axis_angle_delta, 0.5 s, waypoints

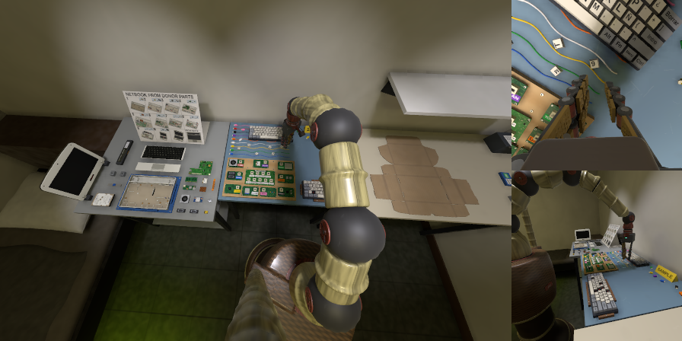R 659 337 75, -1 0 -100, 89 -46 -1, 26. Base. Camera 36 226 919, 40 20 -90, 46 -89 0

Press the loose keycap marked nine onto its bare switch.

position: 0.9 2.7 -2.9; rotation: 0.05 -0.05 1.00 6.6
base: 0.0 0.0 0.0
